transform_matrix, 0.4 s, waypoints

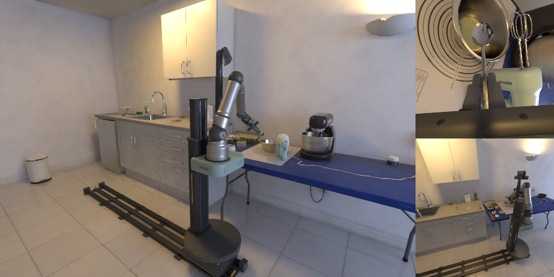R 52 541 944, 39 61 -69, 64 35 68, 9. Base. Camera 820 -1010 1284, -63 74 -23, 76 65 0
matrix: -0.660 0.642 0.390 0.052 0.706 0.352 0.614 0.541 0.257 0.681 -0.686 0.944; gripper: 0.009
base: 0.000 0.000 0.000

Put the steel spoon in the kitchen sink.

matrix: -0.339 0.894 0.295 -0.026 0.785 0.096 0.612 0.535 0.518 0.438 -0.734 0.985; gripper: 0.000
